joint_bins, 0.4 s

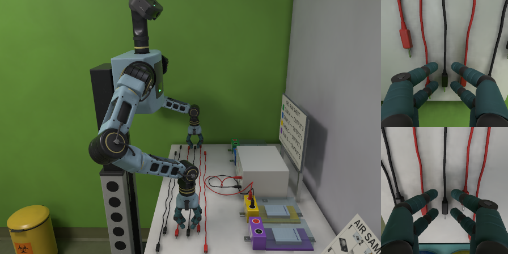R joints -26 58 -23 113 36 -63 36, 247 -320 35, 0 0 -100, 100 0 0, 20, tips 19 -18 131, 19 18 131, -19 18 131, -19 -18 131. L joints -37 36 11 105 37 -71 1, 244 419 34, 0 1 -100, -100 0 0, 20, tips 19 18 131, 19 -18 131, -19 -18 131, -19 18 131. Torso joints 856. Base. Camera 323 -1250 763, -6 94 -34, 100 5 -2

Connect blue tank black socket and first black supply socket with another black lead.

133 121 123 118 124 131 124 45 128 128 128 128 128 128 128 128 128 128 128 128 134 126 122 117 126 134 125 47 128 128 128 128 128 128 128 128 128 128 128 128 128 128 128 128
